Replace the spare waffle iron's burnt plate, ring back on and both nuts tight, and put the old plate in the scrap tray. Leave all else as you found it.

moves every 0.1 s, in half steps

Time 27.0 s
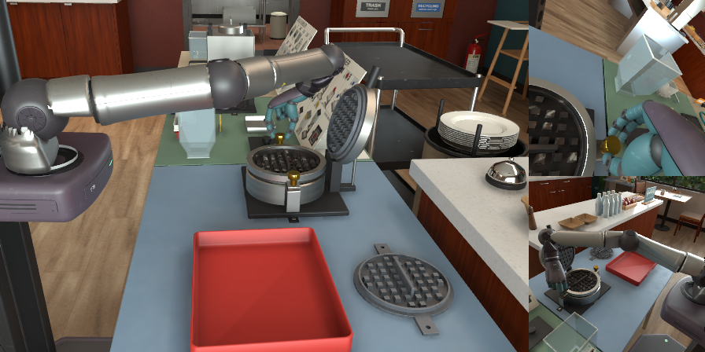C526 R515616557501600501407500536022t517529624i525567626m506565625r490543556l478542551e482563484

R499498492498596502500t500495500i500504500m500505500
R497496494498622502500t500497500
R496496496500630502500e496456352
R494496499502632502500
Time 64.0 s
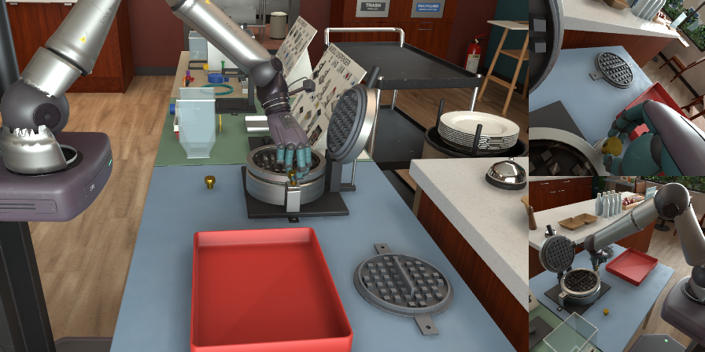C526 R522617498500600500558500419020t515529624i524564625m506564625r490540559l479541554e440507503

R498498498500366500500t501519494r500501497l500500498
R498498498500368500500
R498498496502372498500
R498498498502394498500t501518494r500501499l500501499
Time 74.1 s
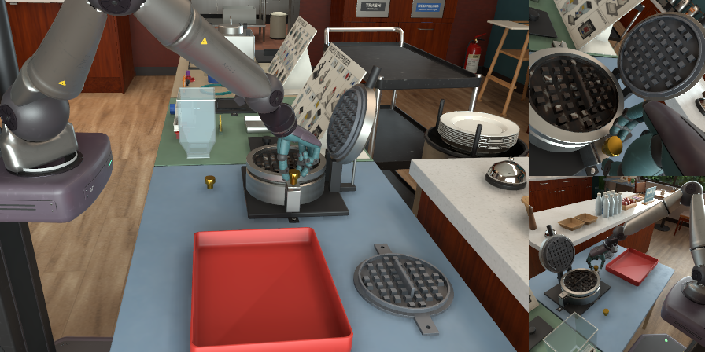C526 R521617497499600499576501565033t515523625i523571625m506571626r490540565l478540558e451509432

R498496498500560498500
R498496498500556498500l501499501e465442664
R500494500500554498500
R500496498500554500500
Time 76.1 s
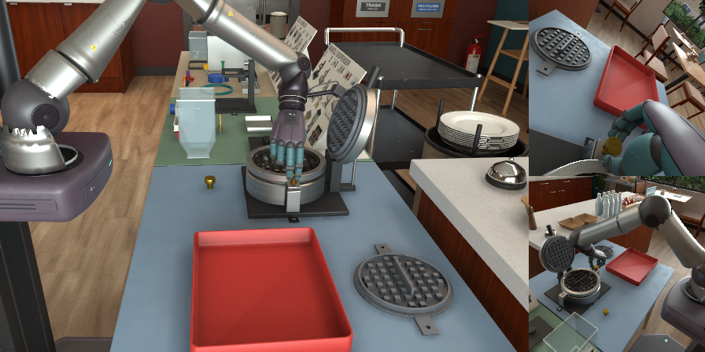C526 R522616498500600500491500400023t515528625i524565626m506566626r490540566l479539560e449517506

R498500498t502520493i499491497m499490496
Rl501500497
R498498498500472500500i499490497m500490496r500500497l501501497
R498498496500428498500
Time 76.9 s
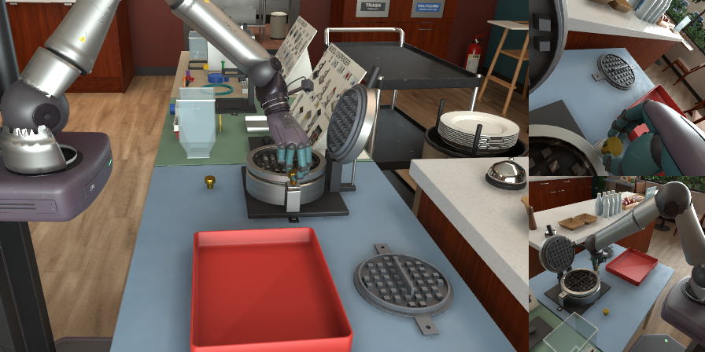C526 R522617497499600500562500421020t516529624i524564625m507563625r491540559l479540554e439505501

R498496498500368498500
R498498498500370498500
R498498496502386498500r500501499l500501499
R498498496502412500500
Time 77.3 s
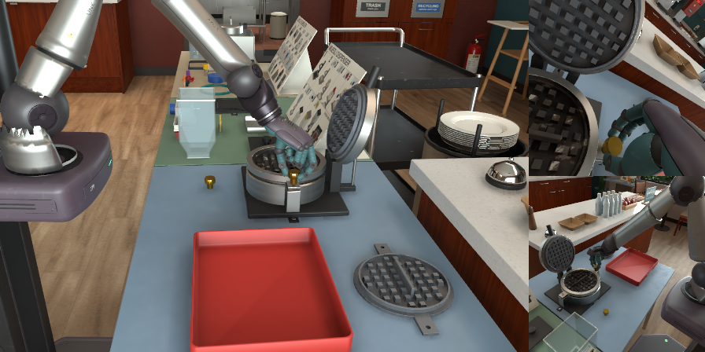C526 R521617497499600499598500479020t516529624i524564625m506564625r490541557l479540552e437498488

R500498496502434500500
R500498496500446500500r500501499l500501499
R500498496502448500500
R500498496502450500500e535516362
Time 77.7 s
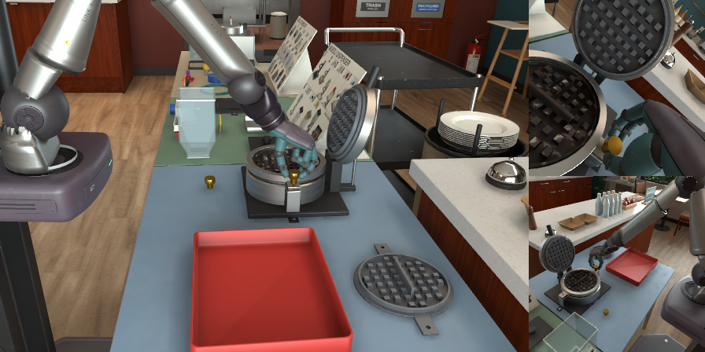C526 R521617497499600499598501521020t516530624i524565625m506564625r490542556l478542551e443497468

R500498496502450500500
R500498498502448500500
R500498498502448500500e533564338
R502496496502448500500t499518494i498490497r500501500e530576349
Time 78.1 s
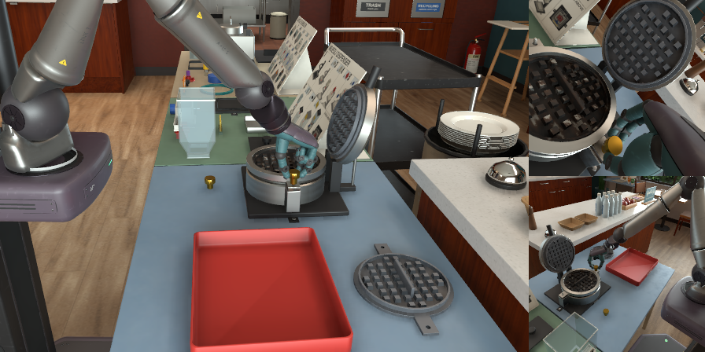C526 R521617497500600499584501554020t516530624i524565625m506564625r490542556l478542551e449504442

R500496498502442500500e529594357
R502496498502426500500
R502496496502410500500
R502494496502394500500
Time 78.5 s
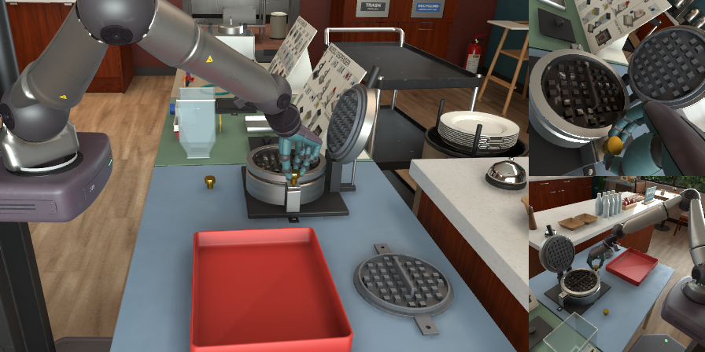C526 R521617497499600499554501584020t516530624i524565625m505564625r490543556l478542551e455524416

R502494496502382500500
R502494498502372500500
R502496498502366500500
R502496500502364500500
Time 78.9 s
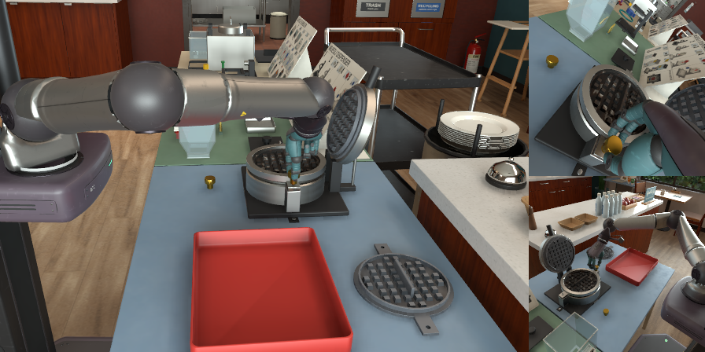C526 R522617497500600499483501599020t516531624i524566625m505565625r490543556l478542551e466551411

R500496500500364502500t499516495e578556605
R500496500500390502500t499508498i499495499m500495499
R498496500498428502500t500499500i499500500m500499500
R498496498498492500500t500497500i500502500m500502500
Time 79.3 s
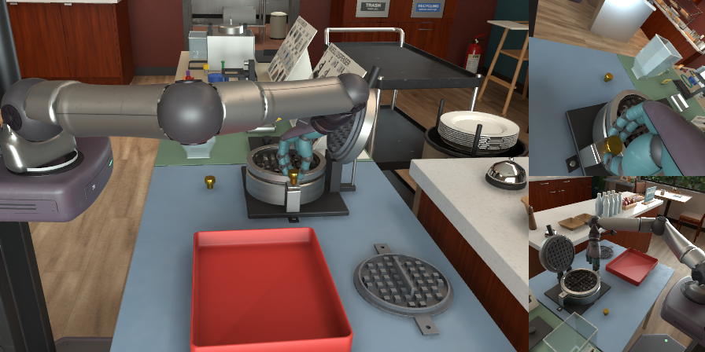C526 R522617497500600501425499566021t516530624i524567626m505566626r490543556l478542551e477559426

R498496498498558500500t500496500i500504500m500504500e473488452
R498496496498606500500t500496500i500504500m500504500
R498498498500628500500
R496498500500634500500i500500499m500501499e422428419
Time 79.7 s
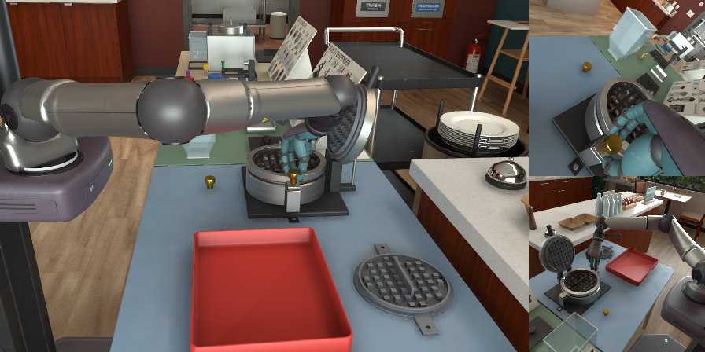C526 R522616497500600499455501589030t516526624i524571626m505570626r490543556l478542551e470554415

R496498502500636500500t500499500i500499500
R496498502502630500500t500499500
R494500503502622500500
R494502503502610498500t500499500r500498502l500499502
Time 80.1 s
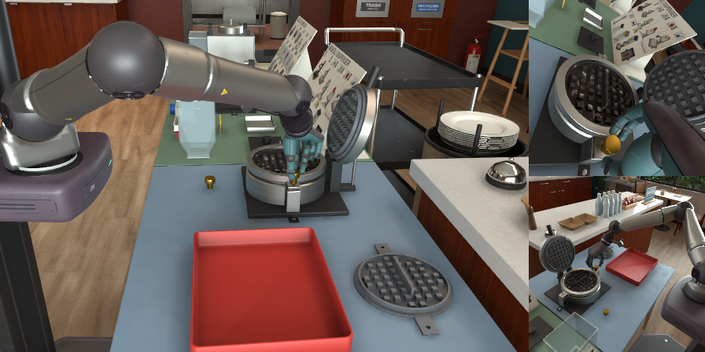C526 R522616497499600499540501591031t516525624i524570626m505571625r490543556l478542551e457532411

R494500503502592498500m501500500r500497504
R496498500502576498500t499499500r500498507l501498506
R498498498500566498500t499499500l501499503e464394658
R500496498500562498500r500500504l501498503
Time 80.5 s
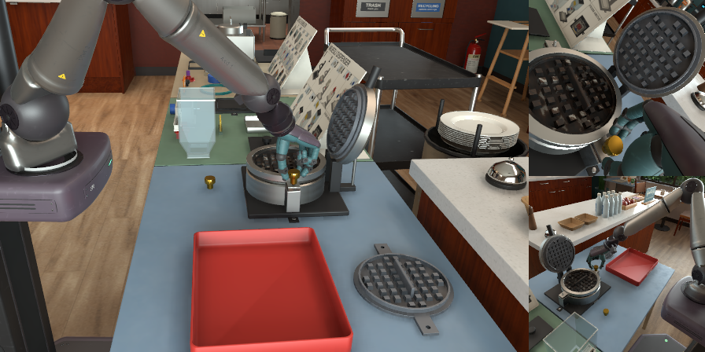C526 R521617497499600500577501564032t516524624i524570626m506571625r490540561l478540555e450507436

R498496500500558498500l501499503
R498494500500556498500t500499500r500500502e461454664
R500494498500554500500r500500502l500500502
R500494498500552500500
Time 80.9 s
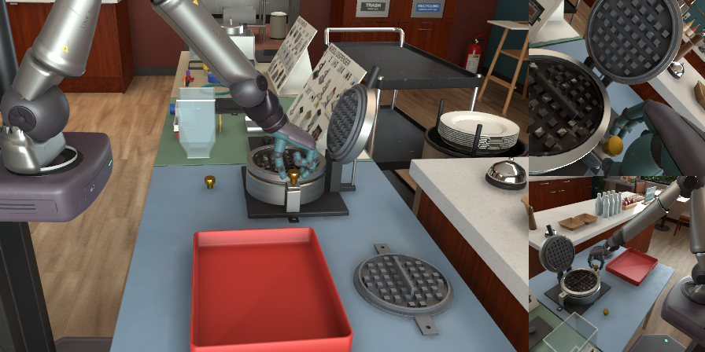C526 R521617497499600500595501530033t515523624i524570626m506571625r490540565l479539559e444497464

R500496498500552500500l500500501
R498496498498564498500e467504622
R500496498498588498500
R500496500498610498500
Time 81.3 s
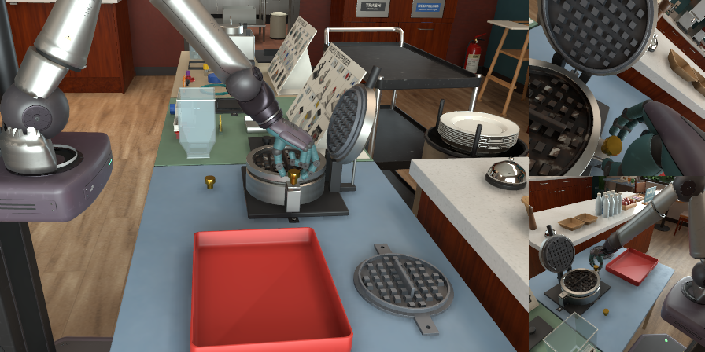C526 R521616497499600500600501491033t515523624i524570626m506571625r490540566l479539559e438497484

R500498500498624500500
R498500500498630500500
R496502500498634500500
R494502501500634502500
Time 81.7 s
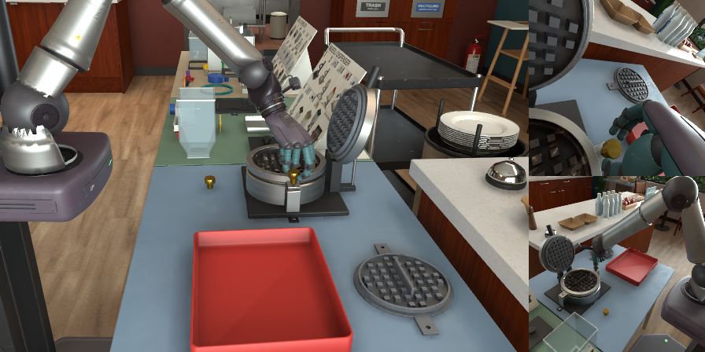C526 R522616497501600500565500424033t515523624i524570626m506571625r490540566l479539559e439504499

R494502501500634502500
R494502501500620502500t500504500i500494500m500495500
R496504500500584504500
R496502500500546504500t500504500i500494500m500495500
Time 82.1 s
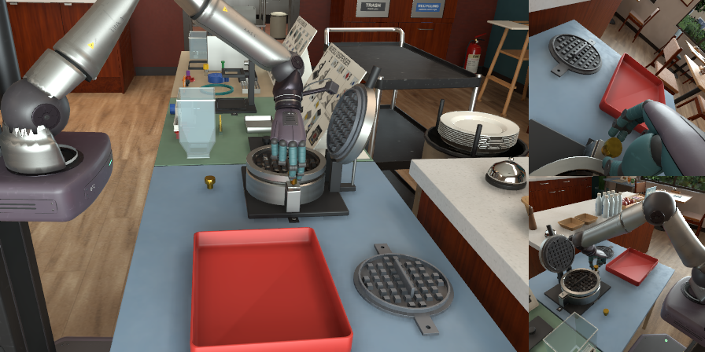C526 R522616498501600500505500400029t515525624i524567626m506568625r490540566l479539559e448515506

Rt500504500i500494500m500498500
Ri500499500m500501500
Rt500499500i500497499m500499500
Rt500505499i499494498m500495499l500500499
Rt501513496i498490497m500492497r500500497l500500498
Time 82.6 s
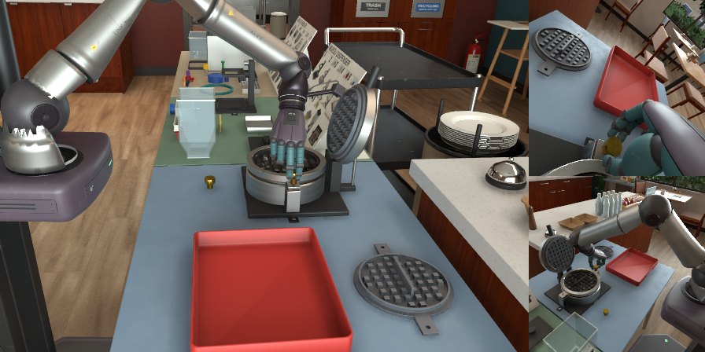C526 R522616498500600500492500400023t515528624i525564626m506566626r490540566l479539559e450516506

R498500498500484500500t502519494i498488496m499490496l501500497
R498500498500442500500r500500497
R498498498500400500500i498488497r500500497l501501497
R496498496502374500500t501516495i498489497m500492497
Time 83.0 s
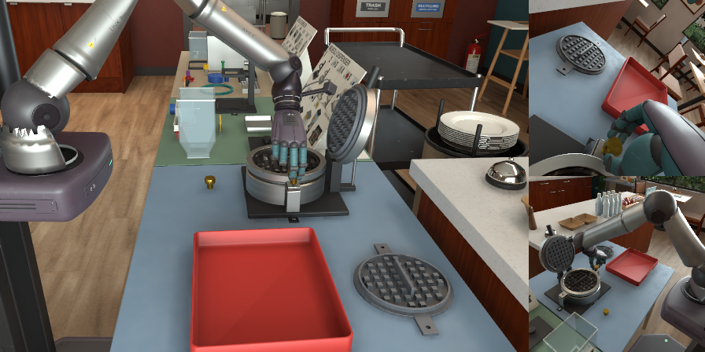C526 R522616498500600500511500401020t516529624i524563625m506564625r490540563l479539557e445512505

R498498496502364500500t501517495r500500497l500500498
R498498496500362498500t501519494i498488496r500500497l500500498
R496498498500366498500l500500498
R496498496500374498500r499501498l500501498
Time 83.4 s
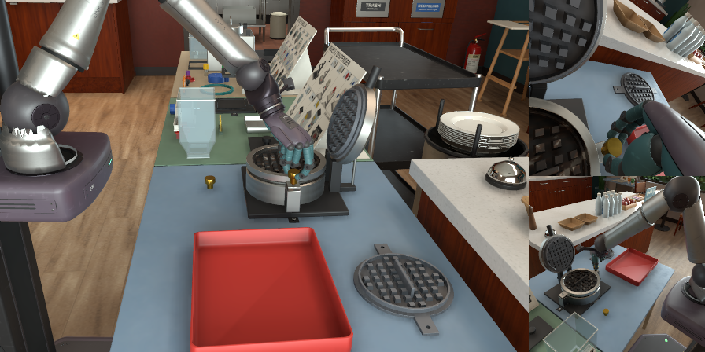C526 R522616498500600500586500448020t515529624i524562626m506563625r491540559l479540553e437501496

R496500496500384500500
R498498496500404500500
R497498494502426500500r500501498l500501499
R497500494502440500500
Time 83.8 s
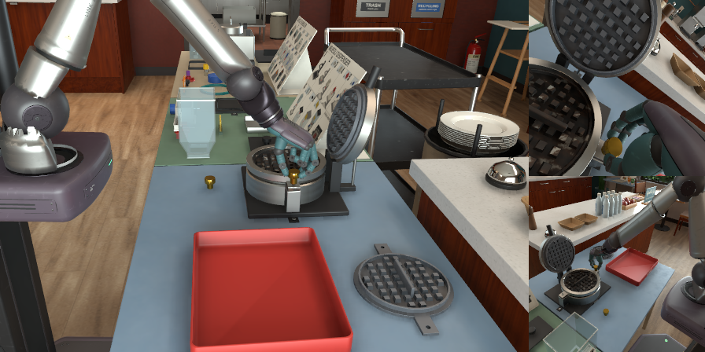C526 R521616498499600499600501502020t515529624i525563626m506564625r490541558l479540552e439497480

R497500494502448500500e535504376
R499500494500448500500r500502499
R499500494500448500500e538530348
R499500494502446500500
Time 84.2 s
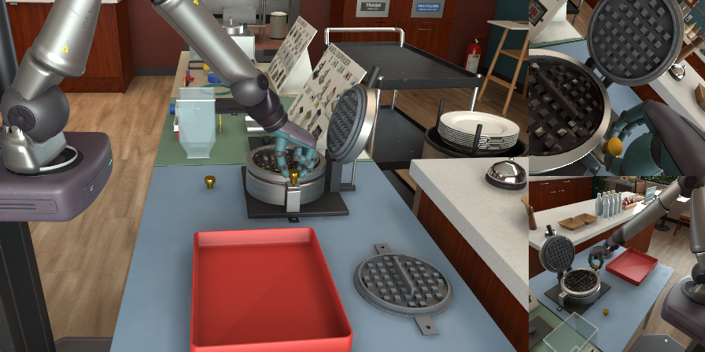C526 R521616498500600499592501539020t515529624i525563626m506564625r490543556l478541551e445498457

R499498494502446500500e535564332
R499498494502446500500e531578340
R499498494502444502500e531592353
R502498496502430502500
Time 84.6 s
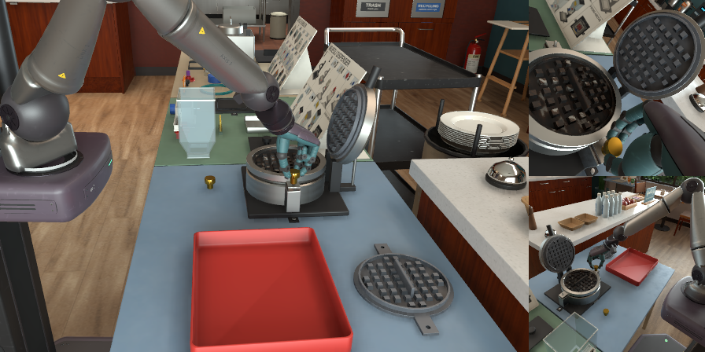C526 R521616498500600499577500564020t515529624i525563626m506564625r490543556l478541551e451510430

R501496494502414502500
R501496494502400500500
R503496494502386500500
R503496494502374500500
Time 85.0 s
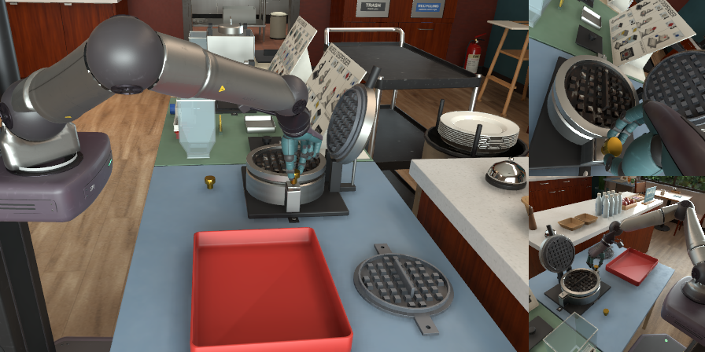C526 R521616498500600499525501597020t515529624i525563626m506564625r490543556l478541551e460538409

R504496496502366502500
R502496496502364502500e581596573
R500498498500364502500
R500496498500380502500
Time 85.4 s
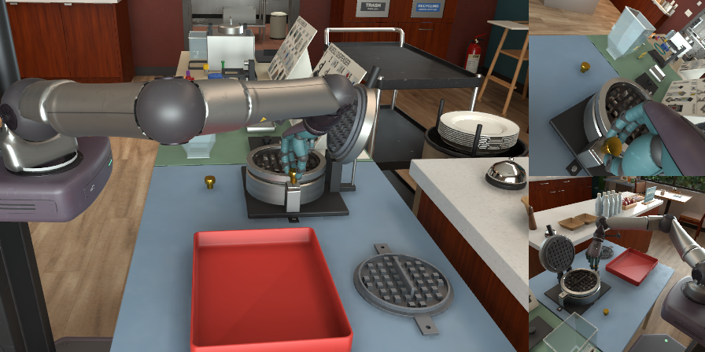C526 R522616497501600500447500585020t515529624i525563626m506564625r490543556l478541551e473556419

R500492498498420502500
hold
R500492496
hold
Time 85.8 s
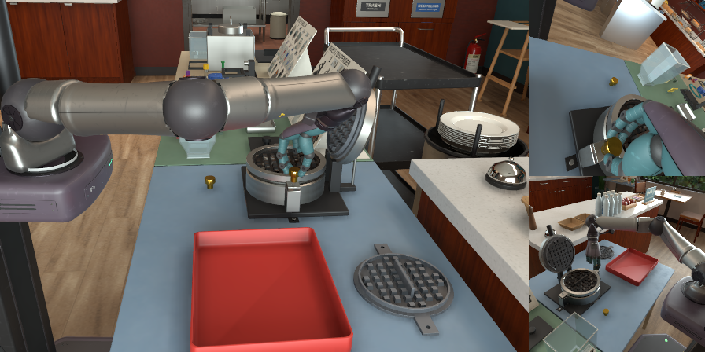C526 R522615498500600500421500561019t515529624i525563626m506564625r490543556l478541551e478558428

hold
hold
R500480498500508500500
R495466494500520500500
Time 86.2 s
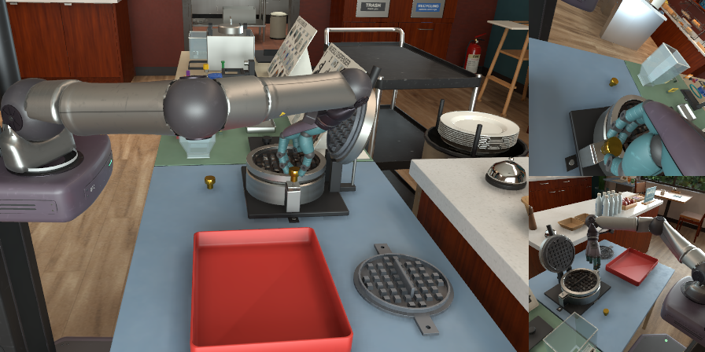C526 R522615498500600500421500561019t515529624i525563626m506564625r490543556l478541551e478557428

R480460484500546500500e462474437
R457466470500572500500t501512497i498490497m500495498e432464396
R435476452500592500500t502513497e397454365
R418488441500604500500t502515496i497489497m500493498e366440360
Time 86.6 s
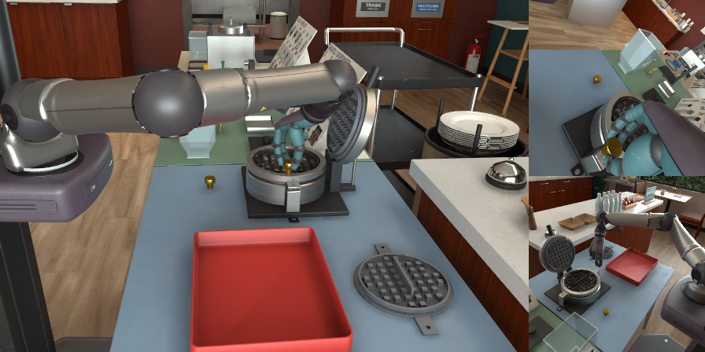C526 R517609493500600499449501586020t514529624i525562626m506564625r490543556l478541551e468551413

R410496436500610500500t503518494i497489496
R408502438502610500500t503519494i497488496m500492497
R419516445502610502500
R431534454502610502500
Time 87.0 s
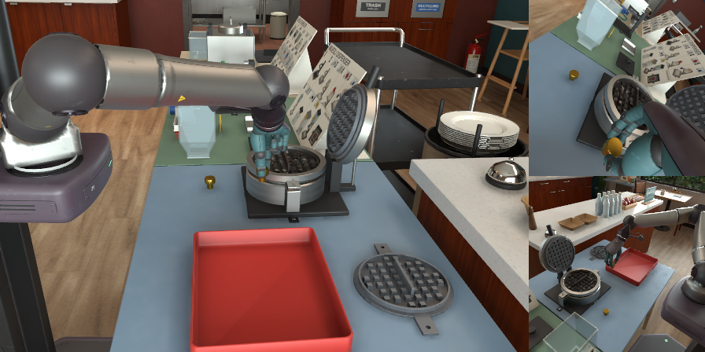C526 R502609482500600499513501599020t514529624i524563626m506564625r490543556l478541551e440535395

R451554470500606502500
R468570481500602500500
R483568492502586498500
R492556497502568498500
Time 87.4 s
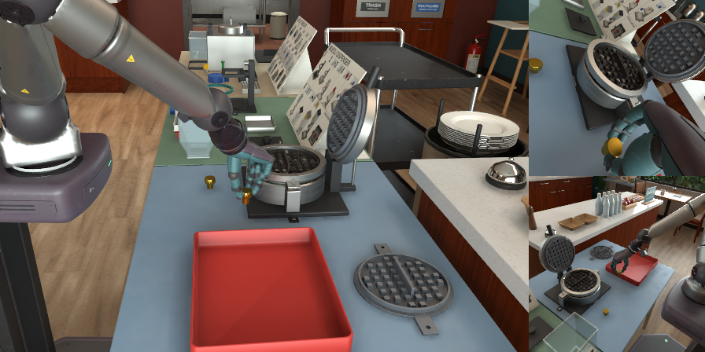C526 R495621478498600499568502573020t515529624i524563626m506564625r490543556l478541551e431509411

R498544500502554498500
R500540500500548498500
R502542498500544498500e555474640
R502550496498538498500e560500607
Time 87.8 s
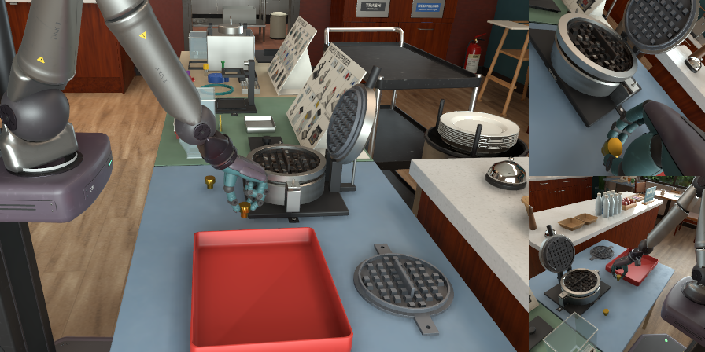C526 R495629478499600501587500549020t515529624i524563626m506564625r490543556l478541551e440498439

R501550494498526498500t501510498i499494499m500496499e557516571
R500542496t500501500i500499500m500499500e546520542
R498526496t500498500i500502500m500502500e528516520
Rt500496500i500504500m500504500e515508507
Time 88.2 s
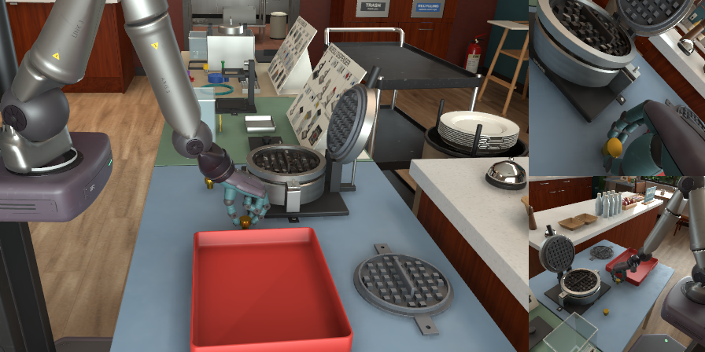C526 R495636477500600500592500539022t514527624i524563626m506564626r490543556l478541551e448501448

R498504498t500492499i500511499m500509499r500499502l500499502
Rt501492500m500508500r500496503l501497503
Rt501496500i500506499r500499505l500498505
Ri500501500r500499503l500499503
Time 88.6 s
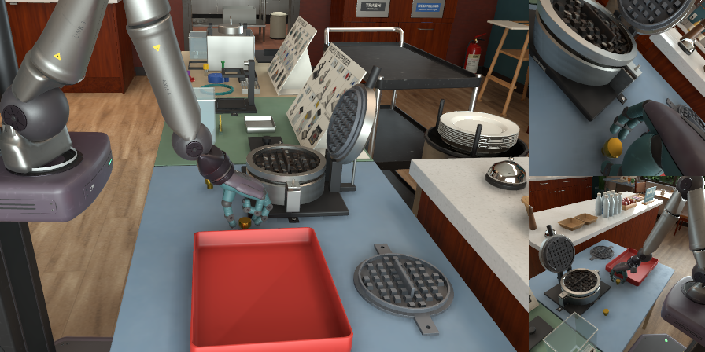C526 R495637477500600500592500539039t515520624i524573625m506573625r490541558l479539553e449502448

Rt500501500r500501505l500500502
Rl501500502
Rm501500500
R500500502r500500502l501500502
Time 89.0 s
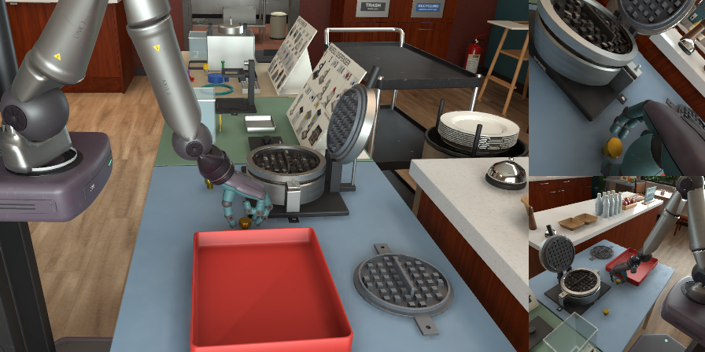C526 R495637477500600500592500539039t515520624i524573625m506574625r490541564l479539557e449502448

Rl500500502
hold
R498498498r500499501
hold
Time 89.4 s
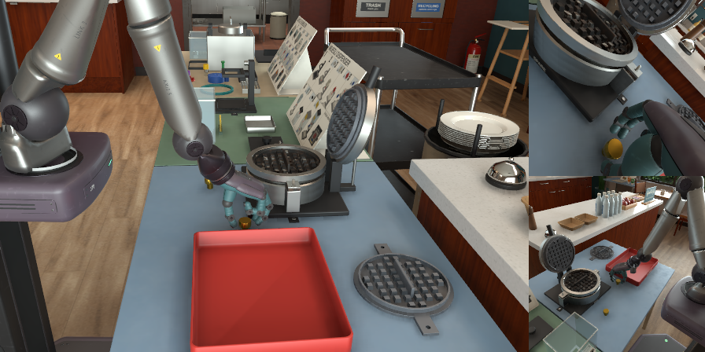C526 R495637478500600500592500539039t515520624i524573625m507574625r490541566l479539559e449502449

R498494498t500504500i500495500m500495500
R498472500500502500500
R498444500500504500500t500504500i500495500m500495500
R498406502500508498500t500504500i500496500m500495500
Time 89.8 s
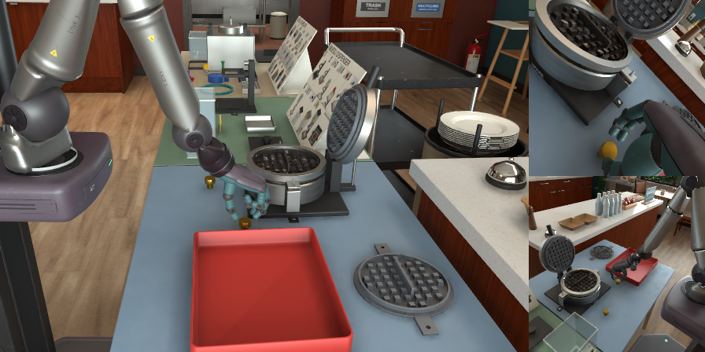C526 R495633478500600500593500538030t515524624i524569625m507569625r490540566l479539559e445499449

R501384506500510498500i500497500
R510394525500512498500t500503500
R520422544500514500500t500503499i500497499m500498499
R530446562500512500500t500502500i500499500m499500500
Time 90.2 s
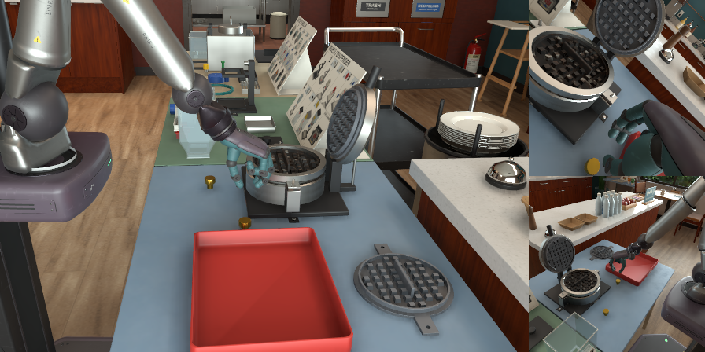C526 R497615483501600500595499530022t515528624i524565625m507565625r490540566l479539559e427490455

R533464569500510500500t500506499i499497499m499497499r500500499
R533480569502510500500t501512497i499494499m500494498r500500497l501501498
R532492567502508498500t500499500i500501500m500501500r500500501l500500501
R532498567500508498500t499495501l500500501
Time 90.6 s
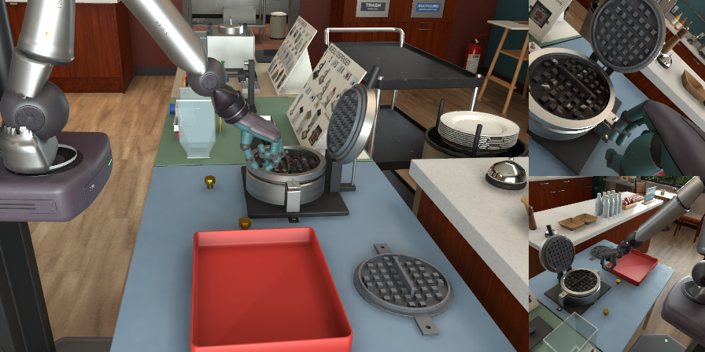C526 R503611495501600501597499525014t516533623i523562625m506562624r490540565l479539559e426489469

R537498579500508498500t499493502r500500502
R543498592500510498500
R548498604500512498500
R551498614500512498500
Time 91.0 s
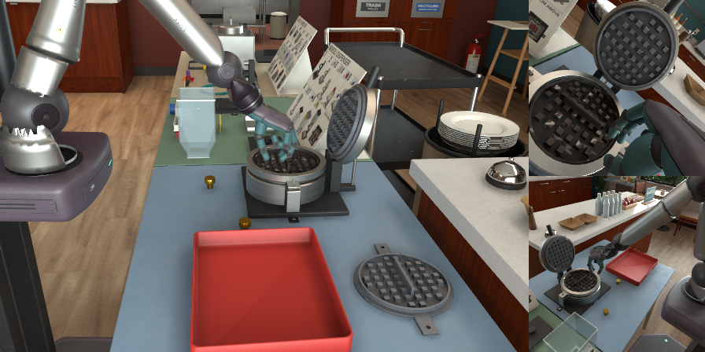C526 R511611511501600500598499518022t515528624i524565625m506565625r490540566l479539560e427493488

R548500610500512498500
R538506589500510498500
R525510558
R513506529500504498500
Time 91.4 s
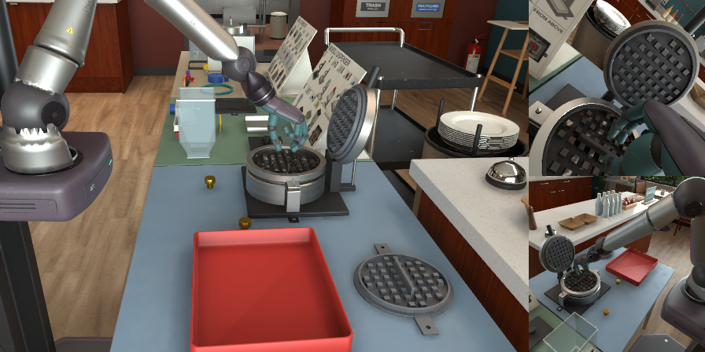C526 R518612526502600500599498513022t515528624i524565625m506565625r490540566l479539560e426501505

hold
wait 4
R498498496
hold
hold
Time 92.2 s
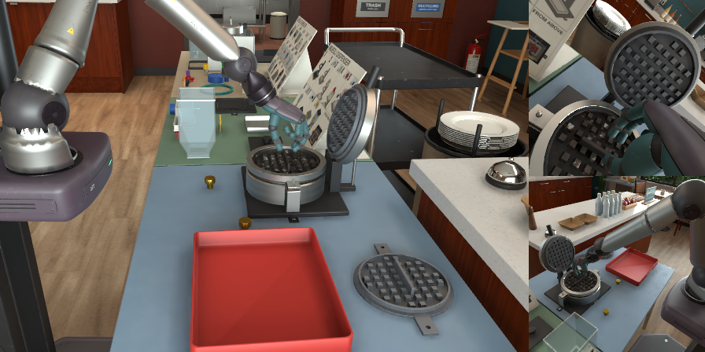C526 R518613527502600500599498512022t515528624i524565625m506565625r490540566l479539560e426502507

hold
R498516496502500500500
R497530494t500505500i500496500m500496500
R497538494
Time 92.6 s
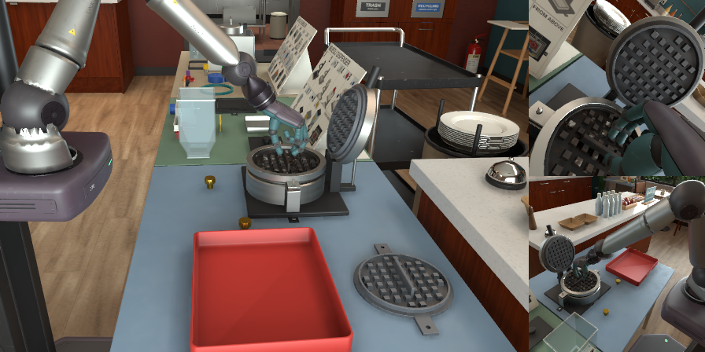C526 R518615527502600500599498512020t515529624i524564625m506564625r490540566l479539560e427503507

R498532498t500505500m500496500
R496522498t500504500i500496500m500496500
Rt500504500i500496500m500496500
Rt500504500i500496500m500496500
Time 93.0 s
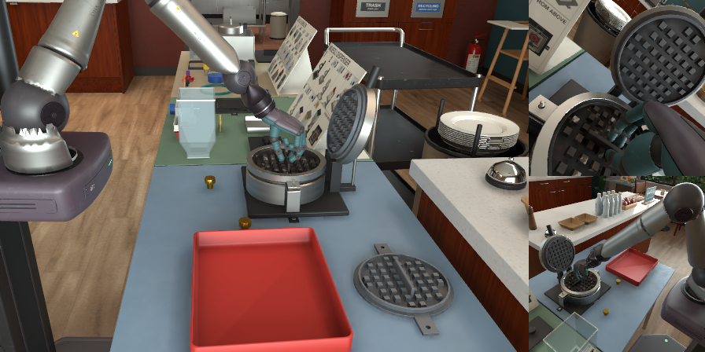C526 R518620527502600501599497512008t515536624i524558625m506558625r490540566l479539560e430505509

Rt500504500i500496500m500496500
Rt500504500i500496500m500496500
Rt500499500i500496500m501500500
Rt501510497i499496499m500496498r500500499
Rt504530486i497487494m499487493r500500497l500500498
